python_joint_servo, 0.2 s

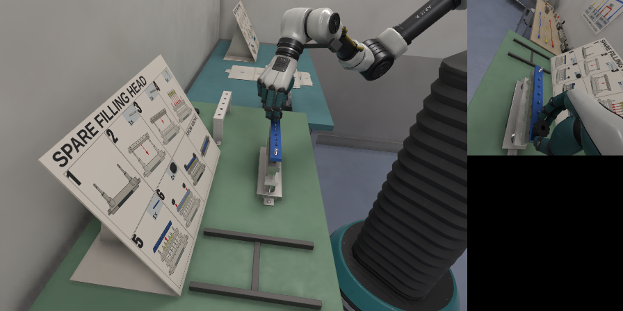R joints 29 23 90 36 -84 -21, 562 -331 137, 1 -1 -100, 92 40 1, 22, tips 14 27 125, 23 65 125, 7 63 125, -10 43 56, -22 42 51. Torso joints 436. Base. Camera 1064 105 470, -52 -62 -59, -79 61 6
arm.servo_j([0.501, 0.399, 1.574, 0.637, -1.461, -0.369])
arm.gripper.move(0.022)
arm.move_thumb(0.014, 0.027, 0.125)
arm.move_index(0.023, 0.065, 0.125)
arm.move_middle(0.007, 0.063, 0.125)
arm.move_ring(-0.010, 0.043, 0.056)
arm.move_little(-0.022, 0.042, 0.051)
torso.move(0.436)
base.move(0.000, 0.000, 0.000)

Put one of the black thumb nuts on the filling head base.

arm.servo_j([0.450, 0.278, 1.643, 0.241, -1.428, 0.060])
arm.gripper.move(0.008)
arm.move_thumb(0.016, 0.041, 0.121)
arm.move_index(0.022, 0.059, 0.124)
arm.move_middle(0.006, 0.055, 0.122)
arm.move_ring(-0.011, 0.042, 0.056)
